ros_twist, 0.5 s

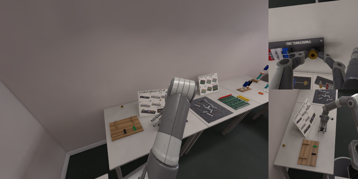R 400 -425 74, 0 0 -100, 27 96 0, 28, tips 0 -28 176, 30 125 157, 0 24 178, -30 125 157. Camera 19 116 850, 75 -38 -55, -45 -89 0

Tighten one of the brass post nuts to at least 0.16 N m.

twist: {linear: {x: 0.000, y: -0.001, z: 0.000}, angular: {x: 0.00, y: 0.00, z: -0.15}}
gripper: {position: 0.009}
thumb: {thumb_x: 0.000, thumb_y: 0.020, thumb_z: -0.008}
index: {index_x: 0.000, index_y: -0.022, index_z: 0.017}
middle: {middle_x: 0.000, middle_y: -0.032, middle_z: -0.013}
ring: {ring_x: 0.000, ring_y: -0.024, ring_z: 0.018}
